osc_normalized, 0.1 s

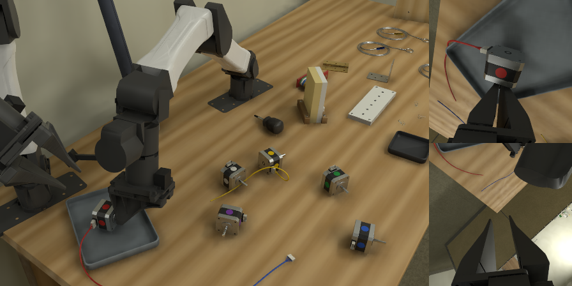R 309 -321 239, 57 40 -72, 6 85 52, 28. L 245 -219 31, 15 -22 -96, -46 85 -26, 4. Camera 792 -503 651, -58 55 -60, 69 72 0

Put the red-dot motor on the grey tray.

[-0.005, -0.002, 0.001, 0.002, 0.004, -0.006, 0.27, 0.002, 0.002, -0.013, 0.007, 0.000, 0.005, 1.00]
